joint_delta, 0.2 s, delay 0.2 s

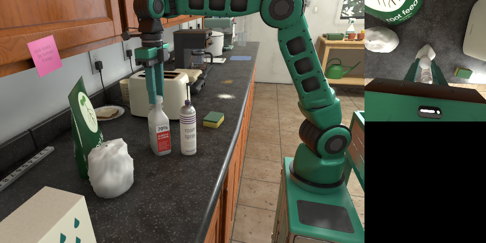R joints -23 20 -24 74 -67 80 -106, 803 82 201, 0 1 -100, -13 -99 -1, 38. Camera 480 795 486, 29 -85 -43, -95 -30 -4

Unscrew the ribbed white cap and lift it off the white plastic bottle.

R505500508498500503502490
